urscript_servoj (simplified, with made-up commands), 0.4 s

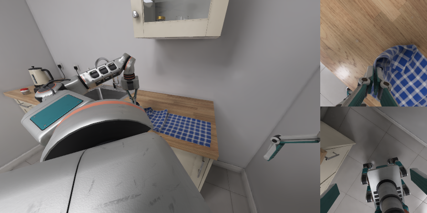R joints 118 5 -87 93 -102 115 -129, 416 44 1132, 0 0 -100, 0 -100 0, 144. L joints 92 125 -74 111 -137 128 17, 186 742 1040, 4 13 -99, 98 -20 1, 2. Torso joints 283. Camera 87 82 1393, 35 78 -51, 91 -41 0
right: servoj([2.0541, 0.0909, -1.5198, 1.6211, -1.7752, 2.0012, -2.2471])
right: rq_move(0)
left: servoj([1.6136, 2.1852, -1.2859, 1.9359, -2.3842, 2.2334, 0.3045])
left: rq_move(251)
set_torso([0.283])

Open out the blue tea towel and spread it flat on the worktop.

right: servoj([2.0545, 0.0910, -1.5203, 1.6202, -1.7753, 2.0017, -2.2482])
left: servoj([1.6676, 2.2800, -1.4334, 1.7905, -2.3490, 2.1913, 0.3071])
left: rq_move(255)
